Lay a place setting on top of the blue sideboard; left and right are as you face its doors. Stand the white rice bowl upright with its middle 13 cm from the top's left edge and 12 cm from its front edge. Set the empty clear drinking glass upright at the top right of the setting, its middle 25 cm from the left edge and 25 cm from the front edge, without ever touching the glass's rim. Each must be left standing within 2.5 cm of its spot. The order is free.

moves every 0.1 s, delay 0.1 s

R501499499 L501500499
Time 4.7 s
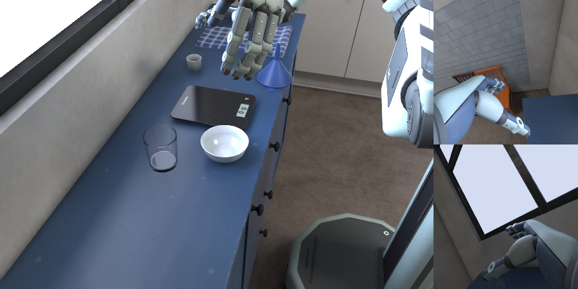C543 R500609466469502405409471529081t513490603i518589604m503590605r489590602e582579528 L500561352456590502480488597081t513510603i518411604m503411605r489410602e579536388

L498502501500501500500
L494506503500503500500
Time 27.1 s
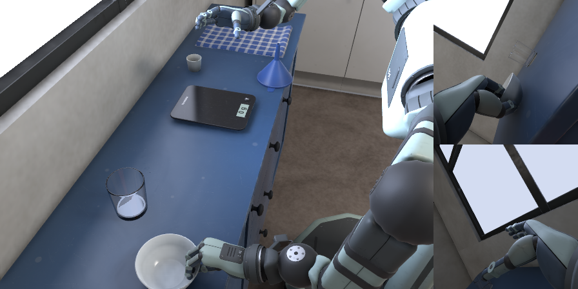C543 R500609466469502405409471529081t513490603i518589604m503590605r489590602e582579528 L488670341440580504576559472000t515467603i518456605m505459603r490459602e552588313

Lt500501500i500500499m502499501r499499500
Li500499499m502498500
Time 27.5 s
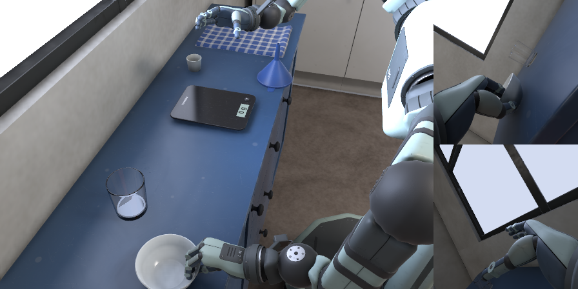C543 R500609466469502405409471529081t513490603i518589604m503590605r489590602e582579528 L488670341440580504576559472001t515469604i518454605m507458604r489458603e552588313

L501498501t499505500i500494500m501494500r500493500
Lt498509500i500489500m499491501r500488500
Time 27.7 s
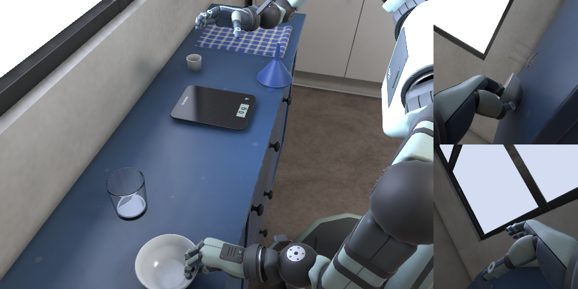C543 R500609466469502405409471529081t513490603i518589604m503590605r489590602e582579528 L488670341440580504576559472002t515470604i518454605m507457604r489457602e552588313

L502496500t498511501i500486500m498490501r500486500
L504492500t498511501i500488501m498489501r501486500
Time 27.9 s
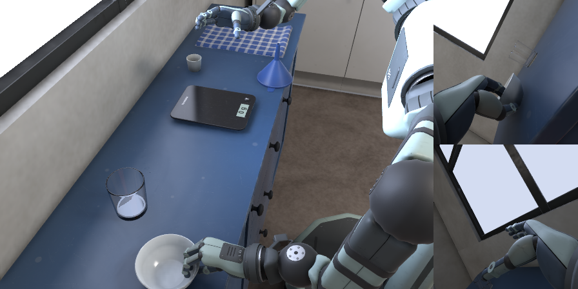C543 R500609466469502405409471529081t513490603i518589604m503590605r489590602e582579528 L488670341440580504576559472011t514474604i518449605m507452604r489451602e552588314

L506484501t499511500i499489500m498486500r501490500
L509474501t500511500i499490500m499485500r500488500
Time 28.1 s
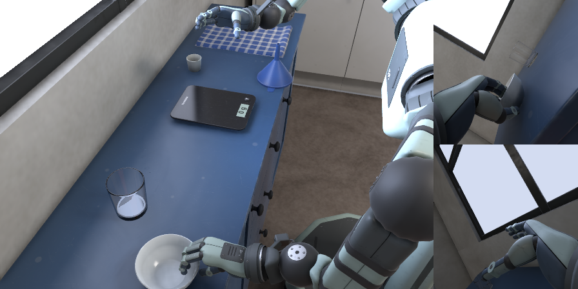C543 R500609466469502405409471529081t513490603i518589604m503590605r489590602e582579528 L488668341440580504576559472025t513481605i518440605m505445605r489442602e552586314

L512467500t500508500i500492500m499488500r500490500
L514462500r500493500
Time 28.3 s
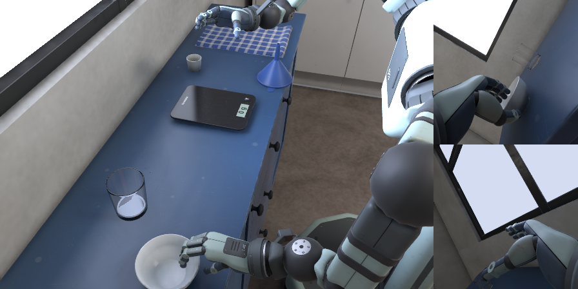C543 R500609466469502405409471529081t513490603i518589604m503590605r489590602e582579528 L490663341440580504576559472040t513487604i518434605m504436605r490436602e552581317

L513463500
L510469500
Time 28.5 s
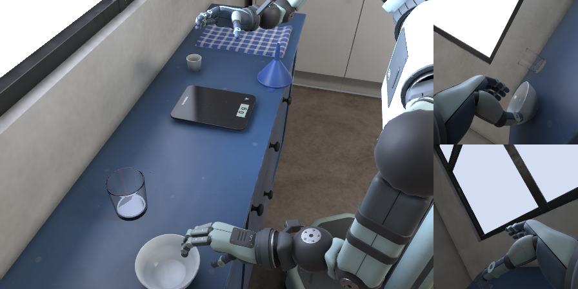C543 R500609466469502405409471529081t513490603i518589604m503590605r489590602e582579528 L492656341440580504576559472049t513491605i518430605m504430605r489429602e553573321

L508477500
L506484500
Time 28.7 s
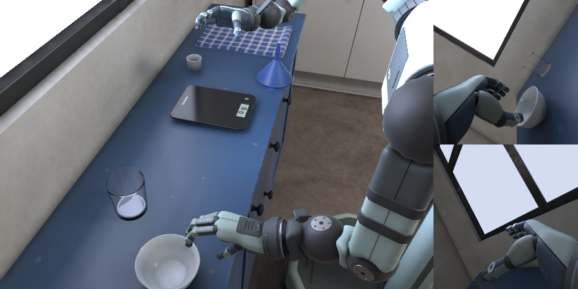C543 R500609466469502405409471529081t513490603i518589604m503590605r489590602e582579528 L495647341440580504576559472050t513492605i518429605m504429605r490429602e555564326

L504491500
L502496500
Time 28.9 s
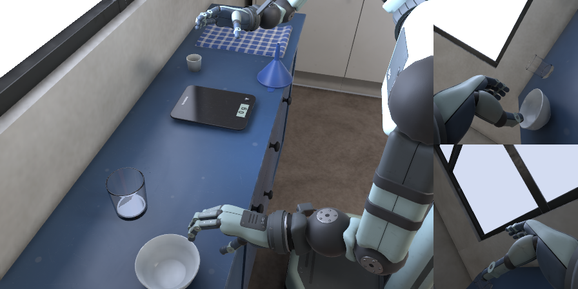C543 R500609466469502405409471529081t513490603i518589604m503590605r489590602e582579528 L495645341440580504576559472050t513492605i518429605m504429605r490429602e555563327

hold
hold
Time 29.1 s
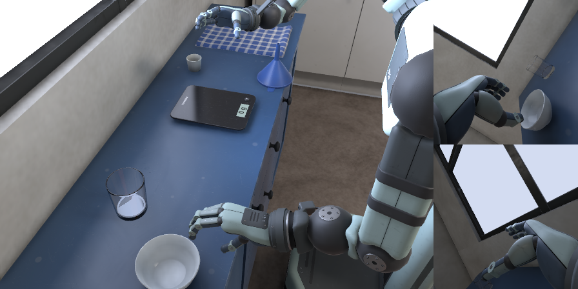C543 R500609466469502405409471529081t513490603i518589604m503590605r489590602e582579528 L496644340440580504576559472050t513492605i518429605m504429605r490429602e555562327

hold
hold
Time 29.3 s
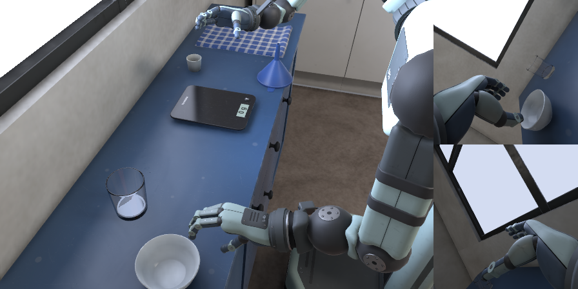C543 R500609466469502405409471529081t513490603i518589604m503590605r489590602e582579528 L496644340440580504576559472050t513492605i518429605m504429605r490429602e555562327

hold
L502499501
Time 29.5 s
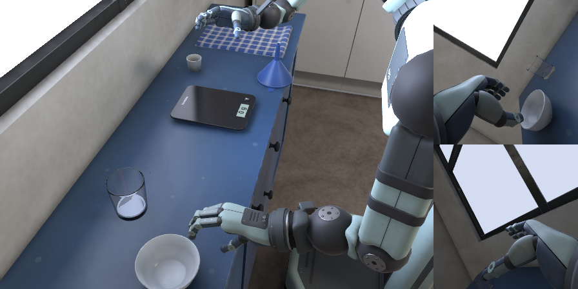C543 R500609466469502405409471529081t513490603i518589604m503590605r489590602e582579528 L496644340440580504576559472050t513492605i518429605m504429605r490429602e555562327

hold
L501499501
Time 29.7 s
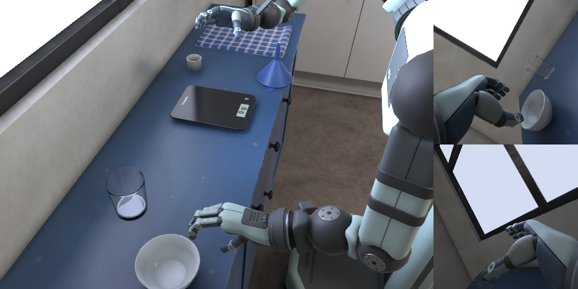C543 R500609466469502405409471529081t513490603i518589604m503590605r489590602e582579528 L496644341440580504576559472050t513492605i518429605m504429605r490429602e555562327

hold
hold
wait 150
done
